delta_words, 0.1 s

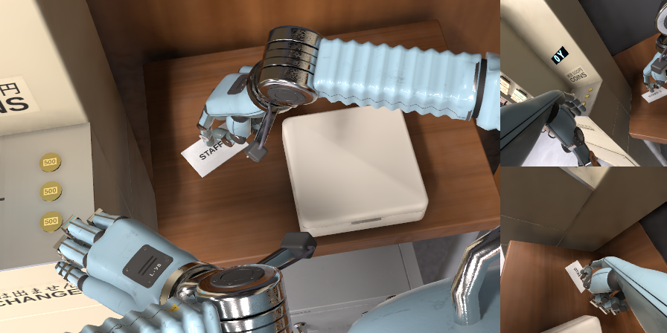R -45 891 541, 39 91 -15, -73 40 55, 0, tips 35 119 86, 32 167 127, 6 63 69, -9 58 62, -21 58 57. L -152 733 287, 0 100 0, 80 0 -60, 108, tips 16 -23 126, 25 -155 127, 6 -155 127, -11 -156 122, -28 -156 103. Camera 952, -5 87 49, 100 5 0

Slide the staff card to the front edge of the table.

R down 2 tipaway 0t500501499i500500501m500500500r500500500l500500500 L right 0
